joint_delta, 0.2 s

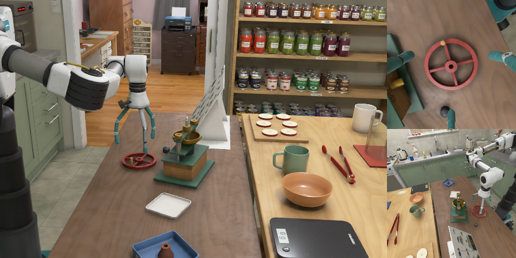R joints 73 24 -90 111 72 -89 -23, 484 20 86, 0 0 -100, -35 94 0, 145, tips 0 -79 199, 68 40 200, -69 40 200. Torso joints 476. Base. Camera 564 -1395 700, 8 93 -37, 100 -8 3

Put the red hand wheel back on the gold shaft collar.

R498500496500493502499501t500500500i500500500m500500500 B500500500
